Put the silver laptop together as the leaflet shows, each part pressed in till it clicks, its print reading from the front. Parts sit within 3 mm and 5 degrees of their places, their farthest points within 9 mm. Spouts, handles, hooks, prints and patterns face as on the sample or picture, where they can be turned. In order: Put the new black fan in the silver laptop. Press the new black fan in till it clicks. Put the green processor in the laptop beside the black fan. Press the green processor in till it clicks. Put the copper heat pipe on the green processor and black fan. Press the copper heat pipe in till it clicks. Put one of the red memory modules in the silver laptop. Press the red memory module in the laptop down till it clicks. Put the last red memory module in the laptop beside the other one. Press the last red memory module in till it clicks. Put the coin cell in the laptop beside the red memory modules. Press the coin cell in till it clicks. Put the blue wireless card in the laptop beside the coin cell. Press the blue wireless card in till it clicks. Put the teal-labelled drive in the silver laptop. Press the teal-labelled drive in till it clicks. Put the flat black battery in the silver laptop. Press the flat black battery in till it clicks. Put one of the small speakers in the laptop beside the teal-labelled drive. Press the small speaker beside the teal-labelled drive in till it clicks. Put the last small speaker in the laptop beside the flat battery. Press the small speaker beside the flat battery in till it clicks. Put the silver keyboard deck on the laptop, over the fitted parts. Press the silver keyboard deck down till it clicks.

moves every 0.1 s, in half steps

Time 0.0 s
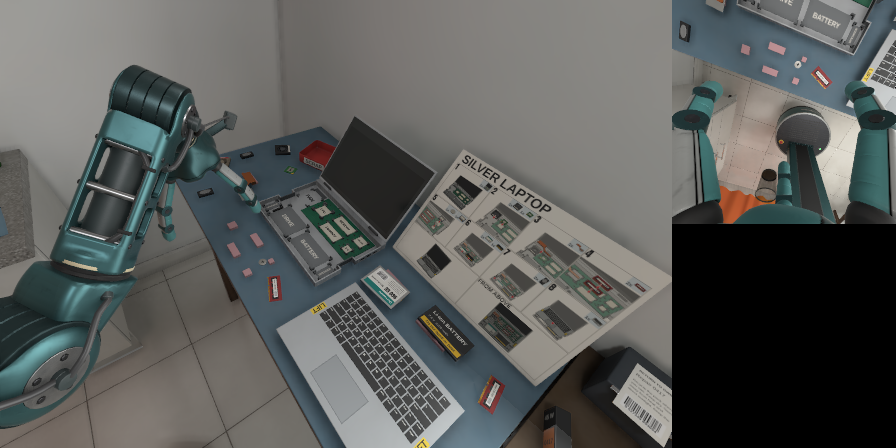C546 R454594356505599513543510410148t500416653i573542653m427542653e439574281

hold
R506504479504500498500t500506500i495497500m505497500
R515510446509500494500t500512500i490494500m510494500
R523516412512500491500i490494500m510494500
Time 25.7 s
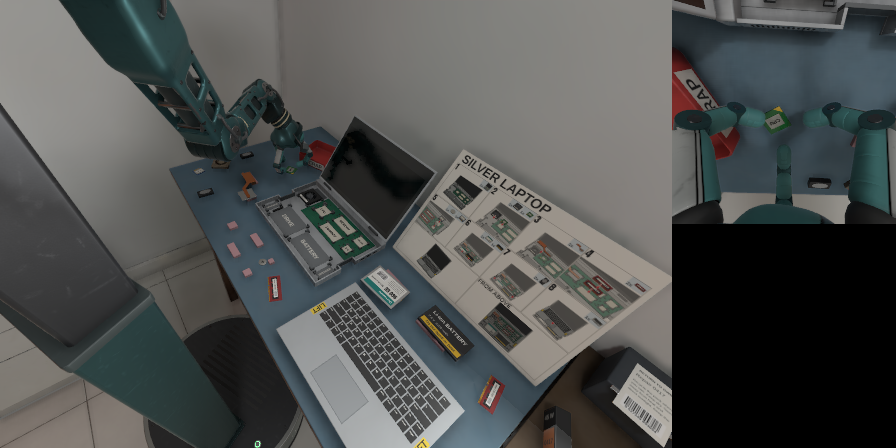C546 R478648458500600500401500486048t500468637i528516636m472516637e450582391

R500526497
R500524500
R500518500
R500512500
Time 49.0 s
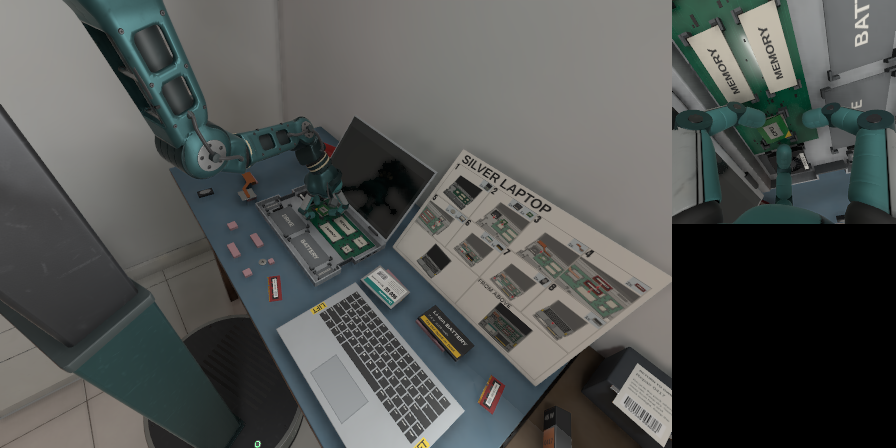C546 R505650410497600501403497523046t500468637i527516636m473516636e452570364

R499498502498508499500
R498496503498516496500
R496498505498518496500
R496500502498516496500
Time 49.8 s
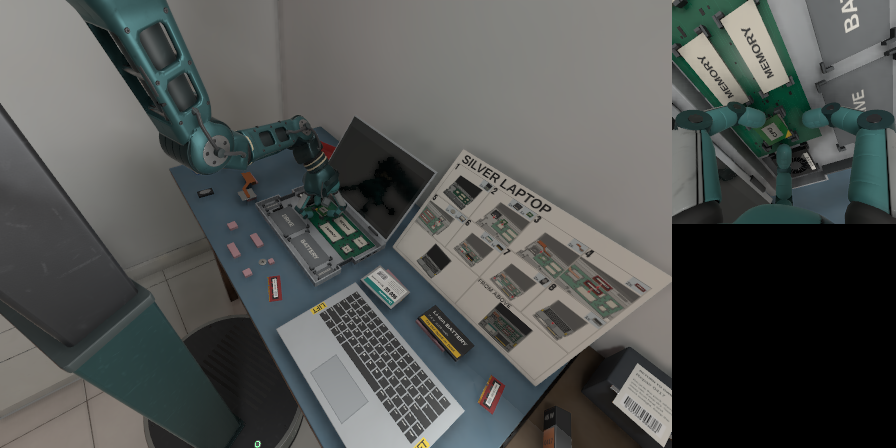C546 R504651411500600500406500535046t500468637i527516636m473516636e453570366

hold
hold
hold
Rt500505500i495497500m505497500
Rt500510500i490494500m510495500
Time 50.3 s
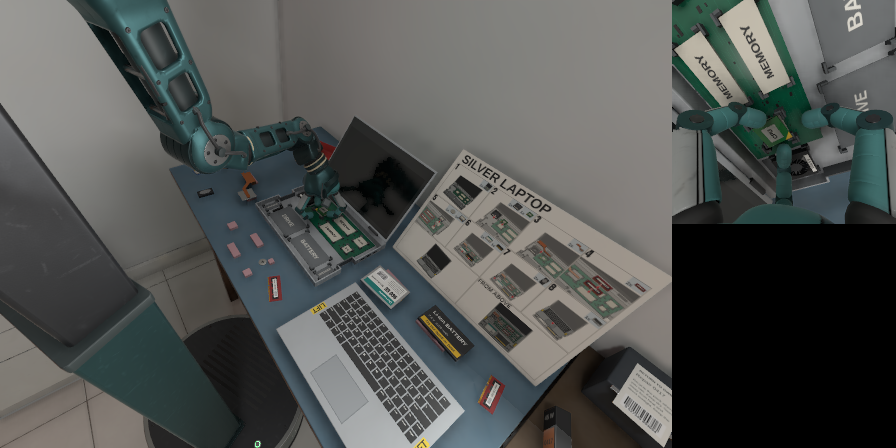C546 R504651411500600500406500535042t500471637i525515636m475515636e453570366

Rt500511500i490494500m510494500
Rt500505500i496498500m505497500
Rt500501497i501501498m503498497
Rt500503495i500500497m506497494
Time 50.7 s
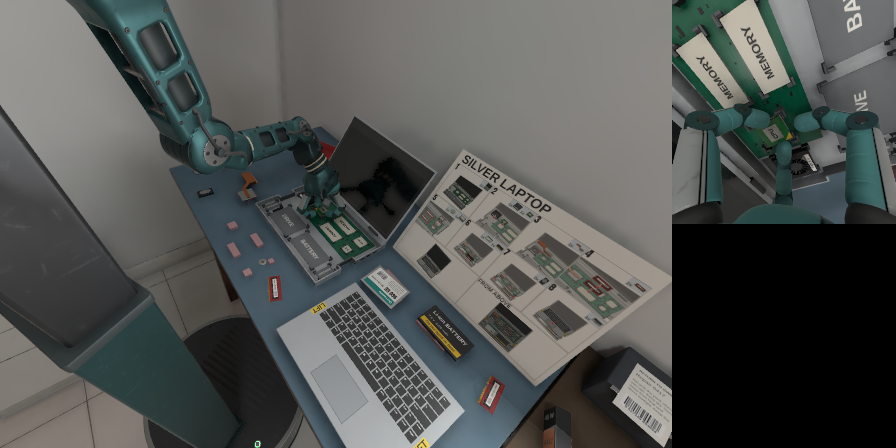C546 R504651411500600500406500535034t500473638i519511636m477513637e453570366

Rt500504495i497499496m507496494
Ri497498498
Rt500507498i496498499m508495497
hold
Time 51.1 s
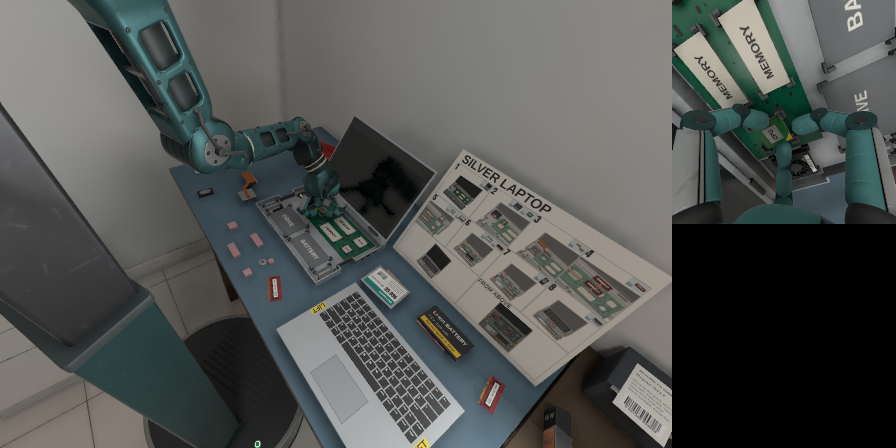C546 R504651411500600500406500535031t500473637i516509633m477513636e453570366

Rt500507497
hold
hold
R500498500
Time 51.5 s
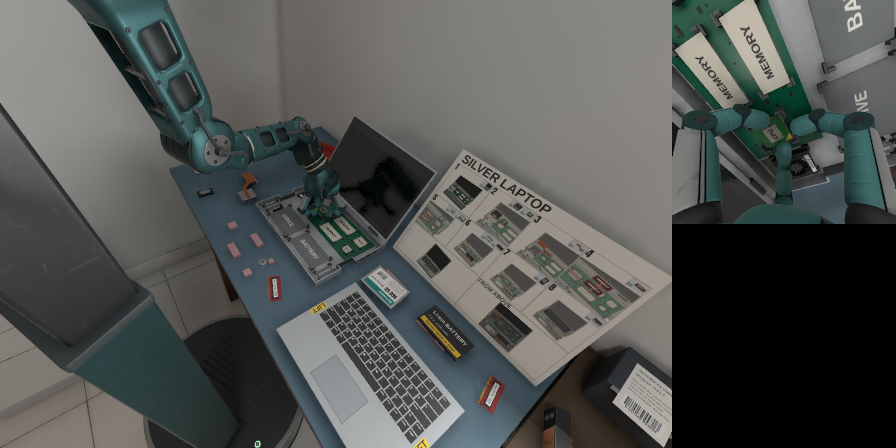C546 R504651411500600500406500535030t500473637i515509633m477513637e453570366

R500494500500502500500
R500494500500510500500
R500494500500514500500
R499498502500510500500
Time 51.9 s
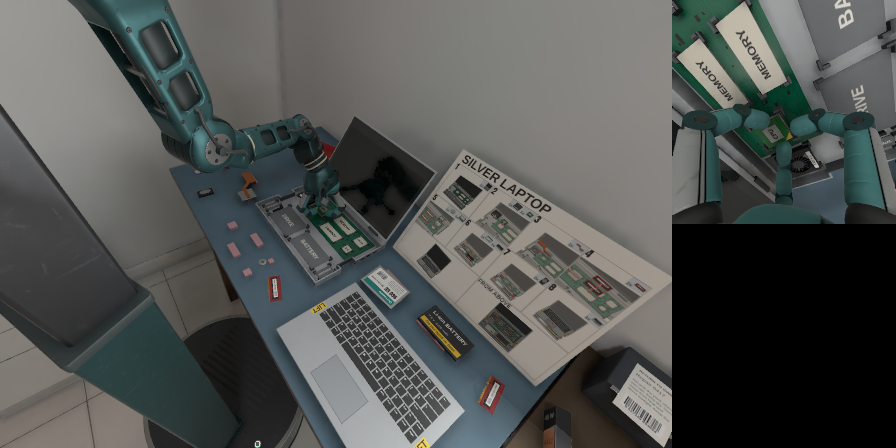C546 R504650411500600500409500541030t500473637i515509633m477513637e454569367

hold
R500500500
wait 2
R500502500
R499504502497500500500
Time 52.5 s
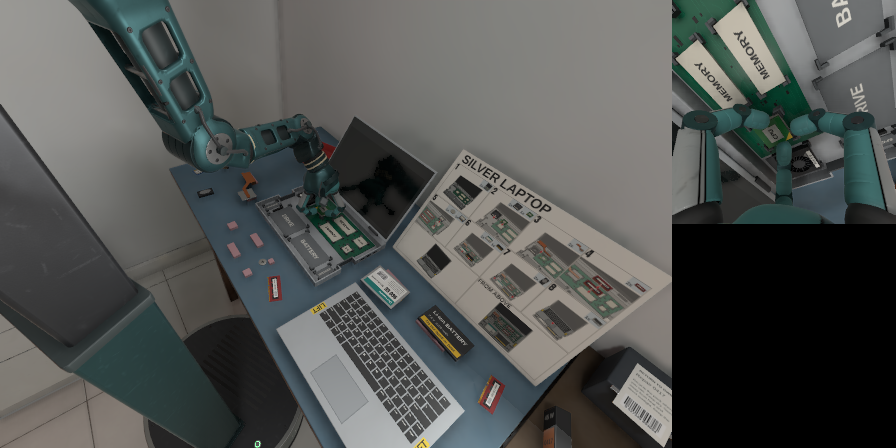C546 R504650411500600500409500541030t500473637i515509633m477513637e454569367

R499504502
R500504503
hold
R500502500
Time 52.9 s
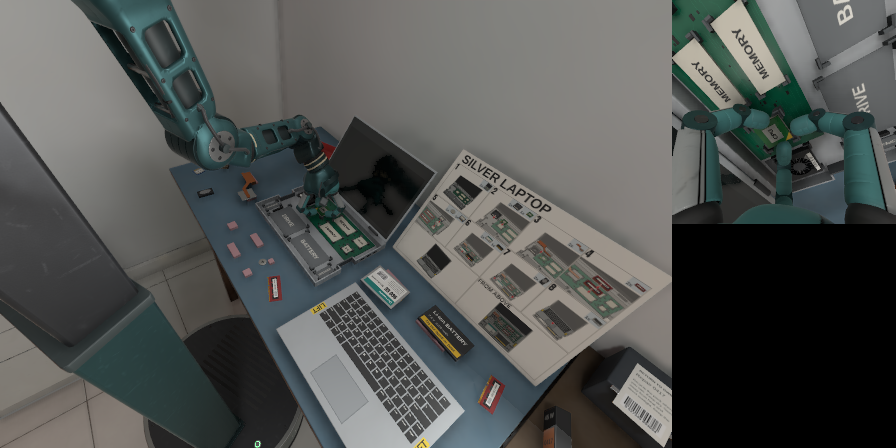C546 R504651411500600499409500542030t500473637i515509633m477513637e455569368

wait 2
Rt500505497m506496497
Rt500502499m502499499
Rt500499500m499500500
Rt500498500i501501500m499501500
Rt500497500i502501500m498501500
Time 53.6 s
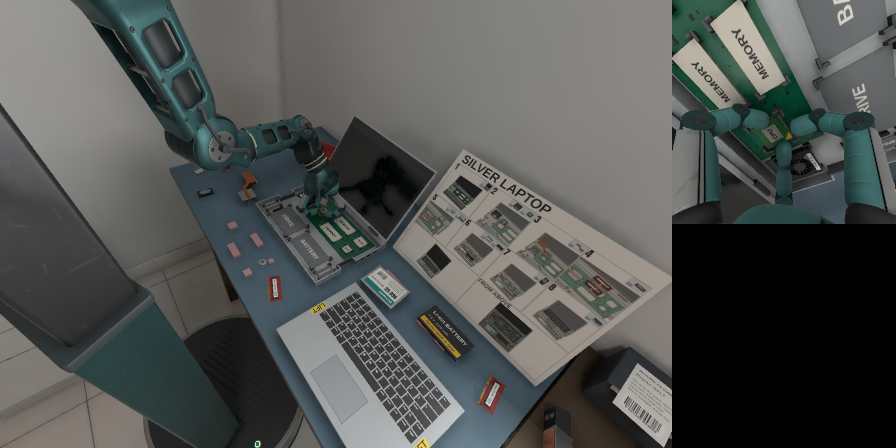C546 R504651411500600499409500541032t500472637i515509633m476514637e455569368

Rt500497500i503502500m497502500
Rt500496500i507504501m496502500
Rt500498499i509505502m498501499
R500498500t500500499i508505503m499500500
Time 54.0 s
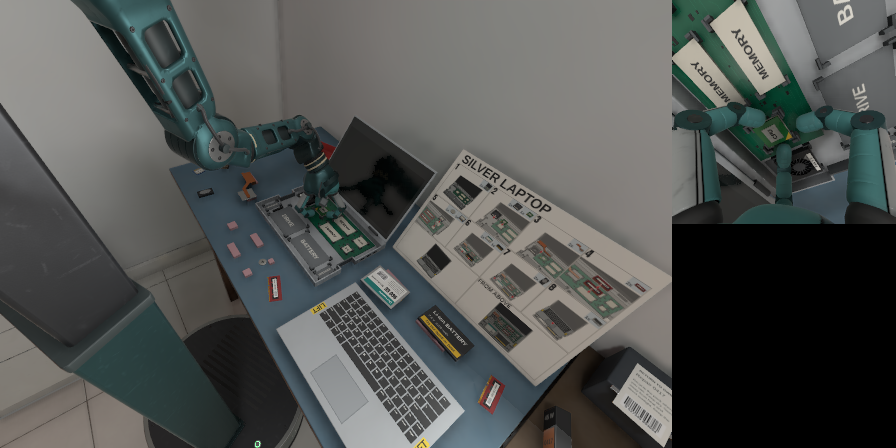C546 R504651411500600499409500541042t500468637i522513634m473515636e455569368

R500494500
R500488500
hold
R500496500i501501501
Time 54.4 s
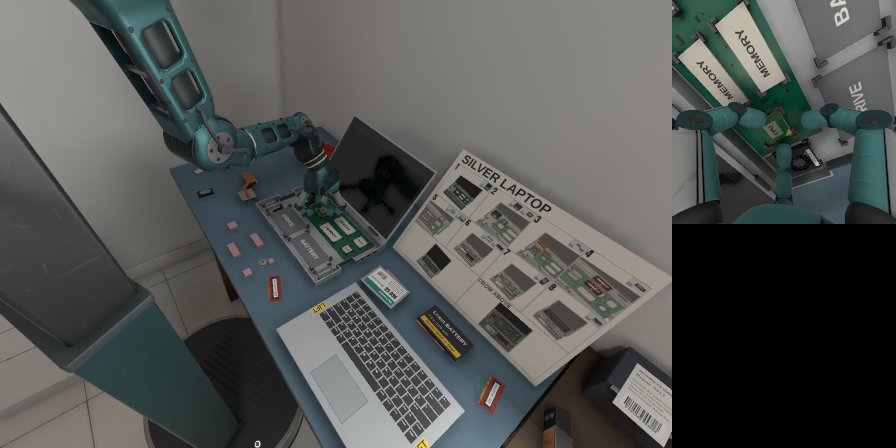C546 R504649411500600499409500541045t500469636i526515636m473515637e454569368

hold
hold
R503496502501494498500t500501500i498499500m503498500
R506494505502488497500t500503500i496497500m505497500
R506496505504486495500t500506500
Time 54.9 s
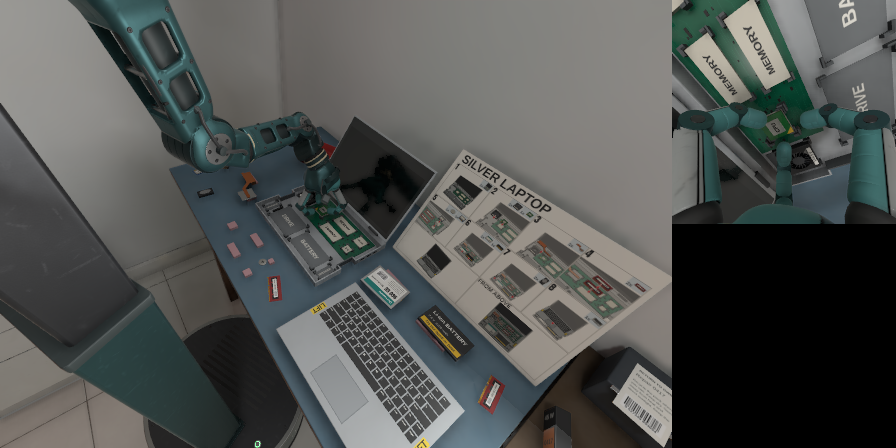C546 R505649412501600500407501537039t500471636i524514636m476514637e454569367

R506498505504486495500i496498500m505497500
R508502503504486495500t500504500i496497500m505497500
R509502504504486495500t500503500i496497500m505497500
R508504506504486495500t500503500i496497500m505497500
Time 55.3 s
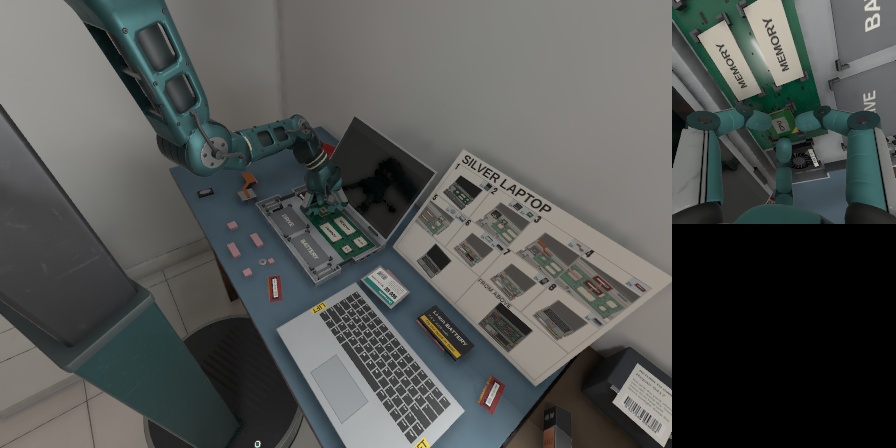C546 R507649413504600502404503527028t500476636i519511637m482511637e453570365

R508506506504488495500t500503500i496497500m505497500
R505508504502492497500t500504500i496497500m505497500
R502510501t500504500i496497500m505497500
R500516500t500504500i496497500m505497500
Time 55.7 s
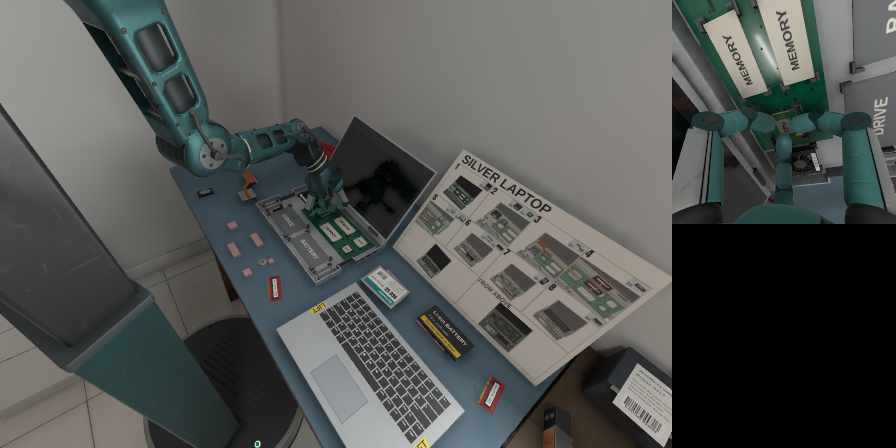C546 R508651414506600504403505522017t500481637i515509636m487507637e452570365

R500520500t500504500i496497500m504497500
R498526499t500504500i500500501m503498500
R500532500t500500499i499500500m501500500
R500534500
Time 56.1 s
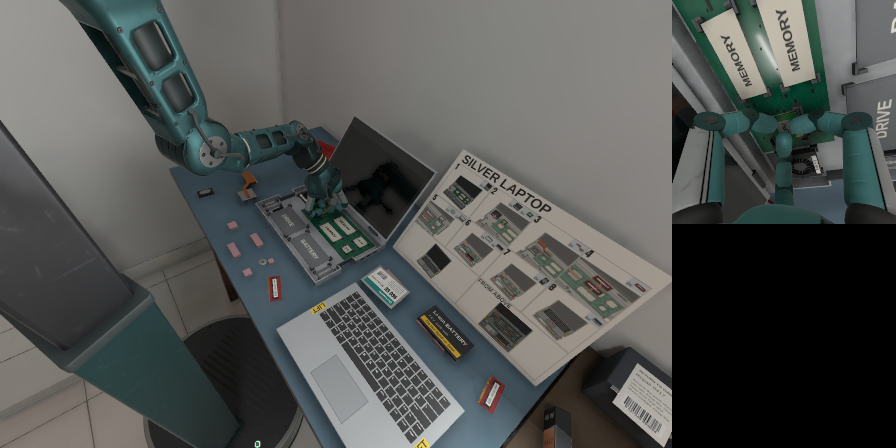C546 R508652414507600504403506522013t500482635i514508633m491505634e453570366

R500532500
R500530500
hold
hold
R500516500m498501503
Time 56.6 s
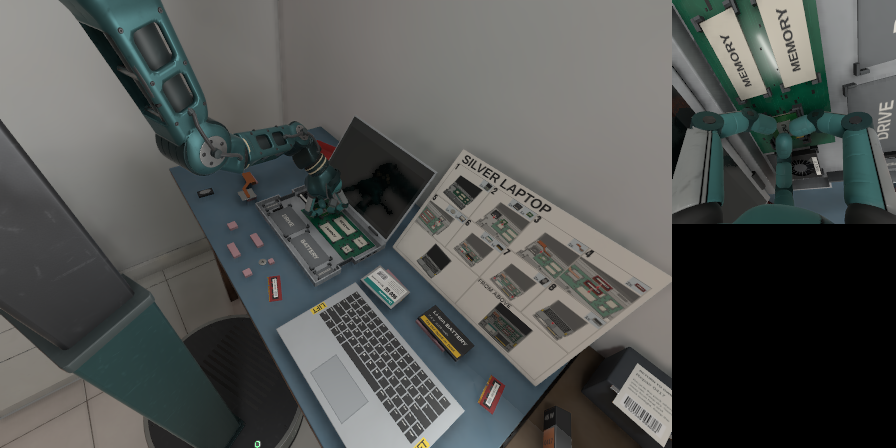C546 R508652414507600504403506522013t500482634i514508632m491505633e453570366

R498500499t500498502i503501504m495503504
R498486499t500497502i505503504m492505503
R498470499t500497501m491505502
R489460492i504502501
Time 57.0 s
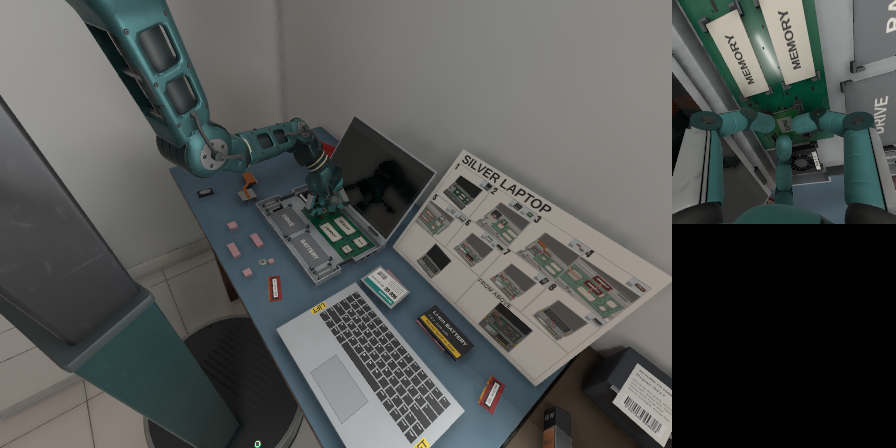C546 R508649414506600504403505522022t500479636i517510636m484509636e452570364

R481460486
R482472487
R492486494
R498496499
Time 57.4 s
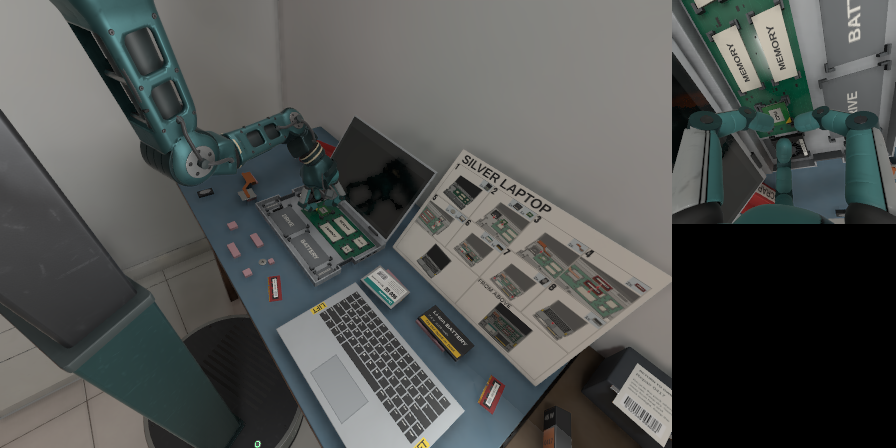C546 R505643411506600504403505522027t500478636i519511636m481511636e449571359

hold
hold
hold
Rm500500501
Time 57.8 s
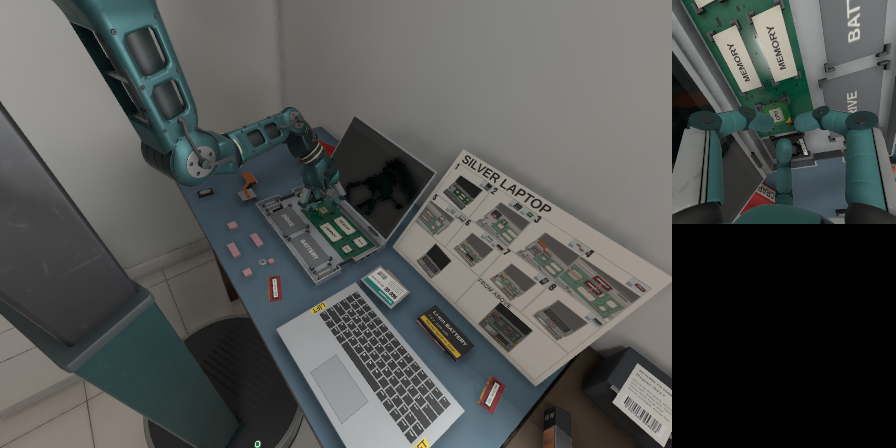C546 R505643411506600504403505522027t500478636i519511636m481511636e449571359

Rt500493507i506504507m494504507
Rt500474516i523513516m477513516
Rt500457517i539522517m461522517
Rt500451509i546526509m454526509
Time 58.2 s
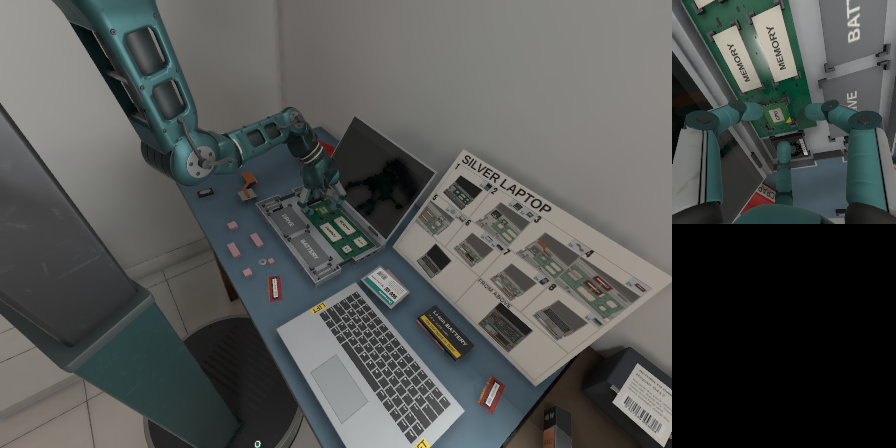C546 R505643411506600504403505522072t500455652i538522652m462522651e449571359

Rt500465502i531518502m468518502
Rt500478498i519511498m481511498
Ri508504498m492504498
hold
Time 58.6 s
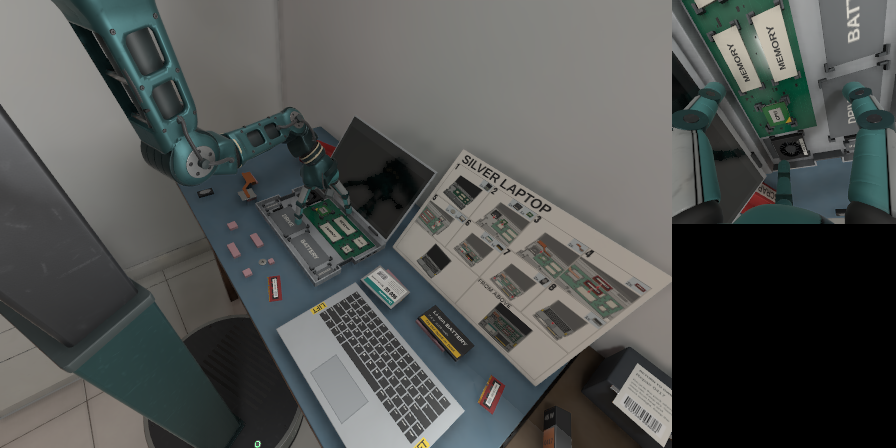C546 R505643411506600504403505522148t500417653i572541653m428541653e449571359

R495500504t500504499i499499499m501499499
R472496514503504502500t500513500i493496500m507496500
R444492528506508505500t500514500i490494500m510494500
R419490542508510506500t500510500i490494500m510494500
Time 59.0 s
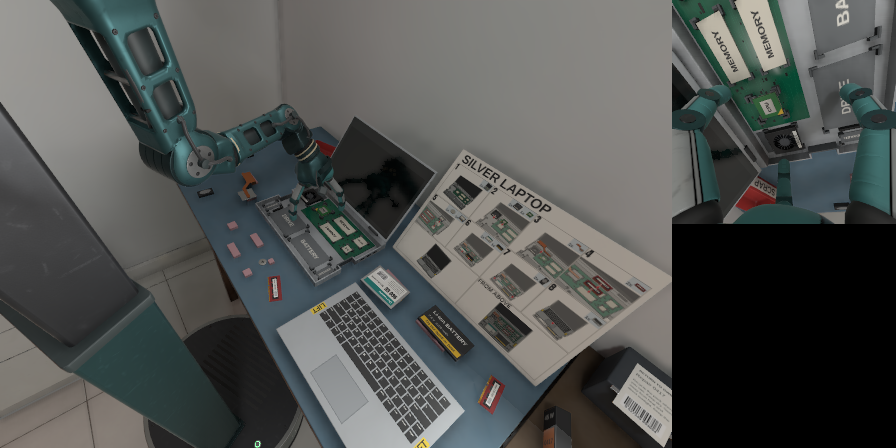C546 R499642414505600506403503525133t500427653i566538653m434538653e448571359

R404488551507512508500t500505500i491495500m509495500
R397488558503514510500t500503500i491495500m509495500
R393488560499516512500t500504500i491495500m510494500
R390490560492516514500t500505500i491495500m510494500
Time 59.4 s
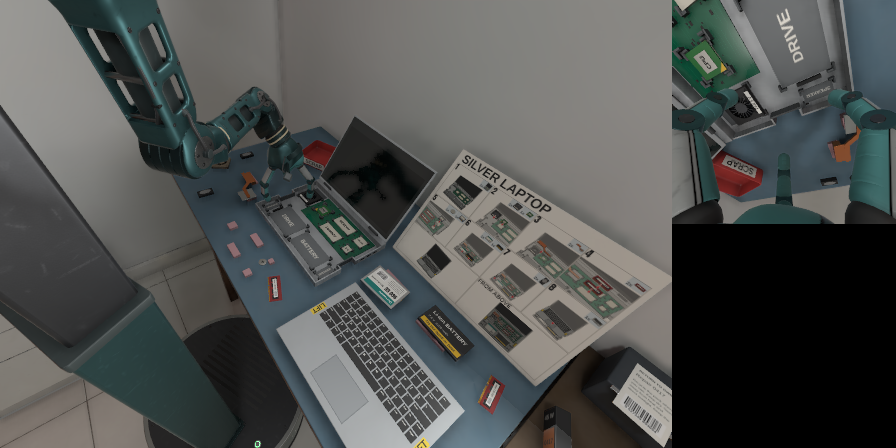C546 R478639426500600509406497535112t500434653i555532653m445532653e447570364

R391490558488516516500t500507500i491495500m510494500
R394490558483514520500t500508500i490494500m510494500
R398492556478512519500t500508500i490494500m510494500
R411496548477510518500t500508500i492495500m504498500
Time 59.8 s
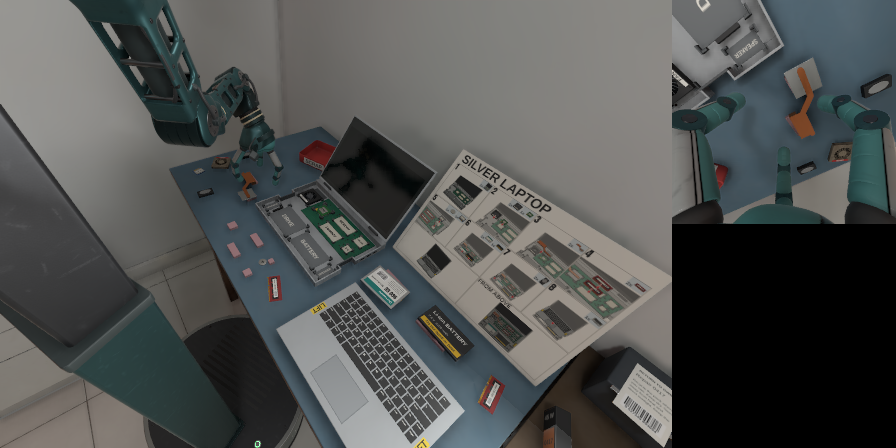C546 R456638437489599498411491545088t500443653i544525653m457525653e445566382

R430500537481508516500t500508500i496498500m504498500
R460508520488506509500t500508500i497498500
R485514506496502505500t500500499
R498514499t500499499i497498499m503498499
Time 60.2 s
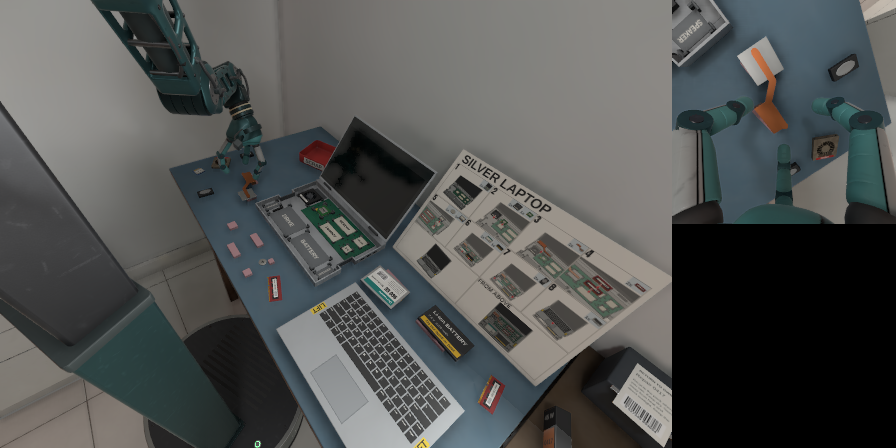C546 R446639442482598489414490549077t500451653i539523653m460523653e443560394

R501510498t500502500i500500499m501499500
Rt500502500i499499499
Rt500502500m501500500
Rt500501500
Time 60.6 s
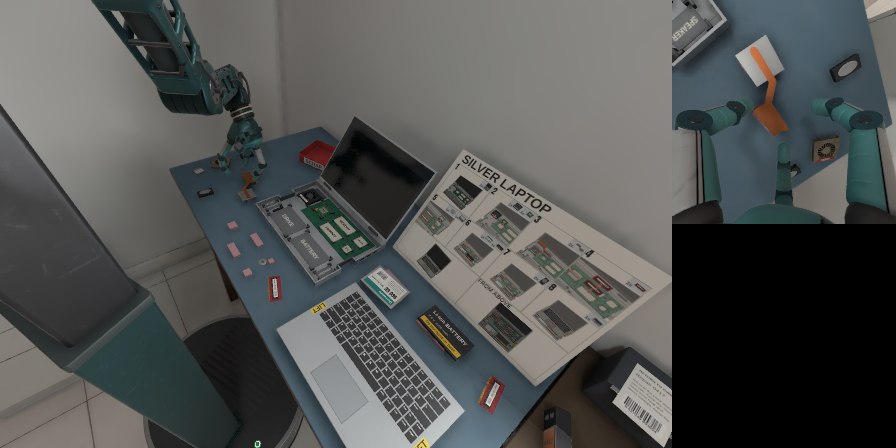C546 R446640442482598490414489549074t500451652i538522652m462522653e443560395

Ri501500501m500500499
R501502498t500501500i499500501m501499500
R497510498t500501500
R495520496500502500500
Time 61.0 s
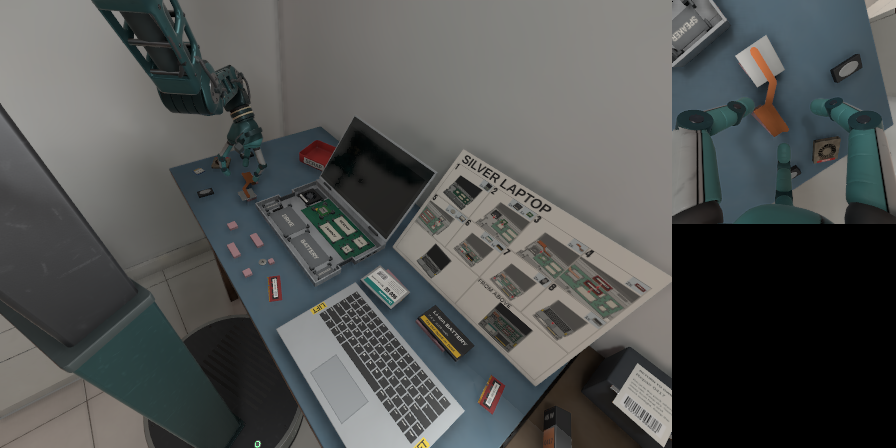C546 R446641442482598489414489549073t500452652i538522653m463522652e443560395

R496524499i500500499m499500500
R497522500t500502500i502501500
R499516502m498501500
Rt500502500
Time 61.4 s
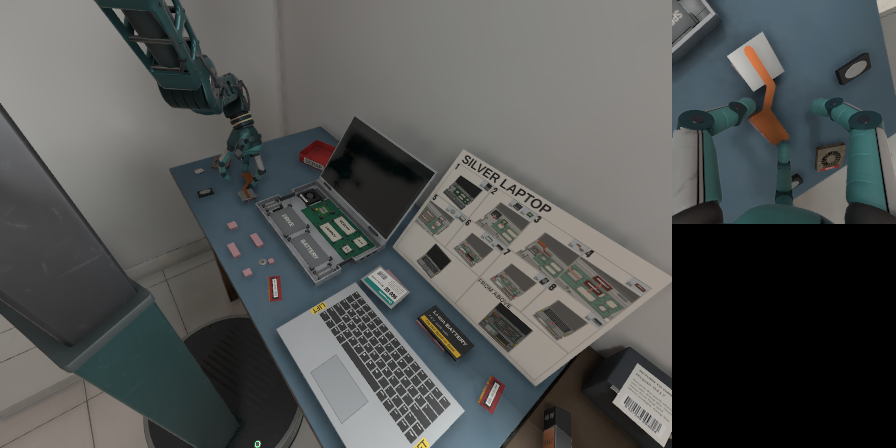C546 R445646442482598489414489550073t500454652i538522652m462522652e443559397

R500504500
hold
R500500500
hold
Rt500503500i497499500m502499500
